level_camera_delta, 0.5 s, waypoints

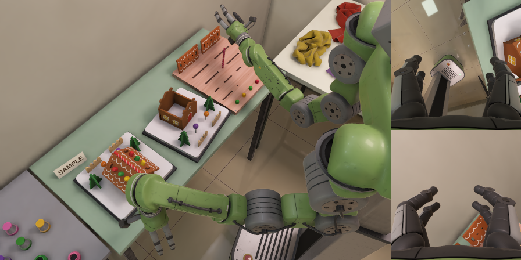R 133 887 1203, -39 -8 92, 67 66 34, 69, tips 18 -42 147, 18 43 147, -18 42 146, -18 -42 147. L -112 964 315, 0 100 0, -43 0 90, 126, tips 18 74 147, 18 -74 147, -18 -74 147, -18 74 147. Base. Camera 1100, 0 83 56, 100 0 0

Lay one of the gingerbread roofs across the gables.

R483590520521467442500t500500500i500501500m500500500r500500500 L500500500 B500500500
